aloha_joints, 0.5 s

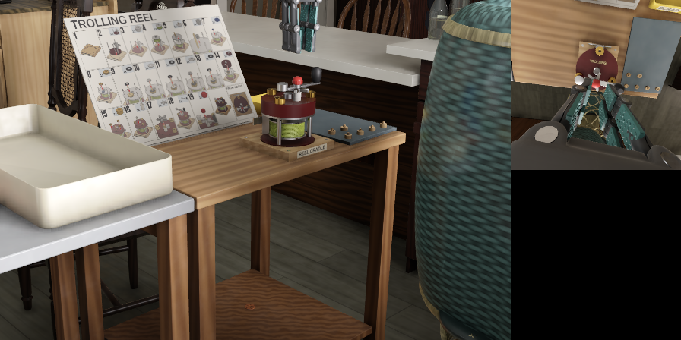R joints 155 31 46 118 -42 -71 72, 564 -93 229, 1 0 -100, -26 -97 -1, 24. Torso joints 439. Camera -363 1101 473, 62 -71 -33, -75 -66 1
[2.702, 0.543, 0.810, 2.064, -0.736, -1.231, 1.255, 0.21, 0.439]

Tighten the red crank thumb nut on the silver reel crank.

[2.724, 0.543, 0.833, 2.021, -0.705, -1.295, 1.234, 0.87, 0.440]
